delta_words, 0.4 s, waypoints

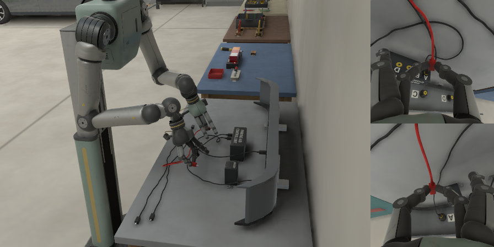R -7 796 1357, 31 93 -19, 55 -1 84, 6, tips 0 -12 143, 23 78 145, 0 12 146, -23 88 141. L 63 794 1665, 35 93 9, -26 1 97, 6, tips 0 12 143, 23 -87 141, 0 -12 146, -23 -87 141. Base. Camera 896, -2 42 91, 100 4 0

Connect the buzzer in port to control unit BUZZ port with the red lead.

R right 60 down 32 away 19 tipnear 1 ccw 20 tipright 1 close 6t500534477i500500500m500449456r500501500 L right 27 down 9 near 20 cw 21 tipright 1 close 6t500467478i500500500m500551455r500500500 B501500500
